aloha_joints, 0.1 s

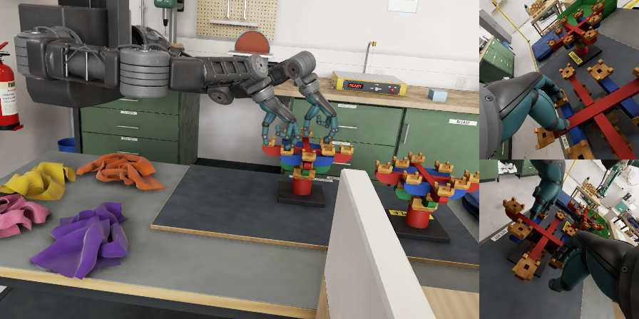R joints 90 18 -93 89 -121 72 -113, 595 33 195, -5 -1 -100, 99 16 -5, 47, tips 15 15 124, 23 77 125, 6 76 125, -10 40 66. L joints 61 19 -41 74 30 -92 38, 692 167 196, -14 -3 -99, -98 -16 14, 47, tips 15 -15 124, 24 -78 125, 6 -78 125, -10 -41 65. Torso joints 338. Base. Camera 783 -1106 549, -24 91 -34, 96 28 7
[1.061, 0.325, -0.712, 1.288, 0.524, -1.603, 0.672, 0.49, 0.015, -0.015, 0.124, 0.024, -0.078, 0.125, 0.006, -0.078, 0.125, -0.010, -0.041, 0.065, 1.571, 0.314, -1.616, 1.552, -2.109, 1.264, -1.969, 0.49, 0.015, 0.015, 0.124, 0.023, 0.077, 0.125, 0.006, 0.076, 0.125, -0.010, 0.040, 0.066, 0.338, 0.000, 0.000, 0.000]

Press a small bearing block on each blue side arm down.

[1.048, 0.329, -0.715, 1.292, 0.528, -1.612, 0.674, 0.50, 0.015, -0.015, 0.124, 0.023, -0.078, 0.126, 0.007, -0.078, 0.126, -0.010, -0.041, 0.065, 1.564, 0.315, -1.623, 1.556, -2.102, 1.269, -1.967, 0.51, 0.015, 0.014, 0.124, 0.024, 0.079, 0.126, 0.006, 0.080, 0.126, -0.010, 0.040, 0.066, 0.336, 0.000, 0.000, 0.000]
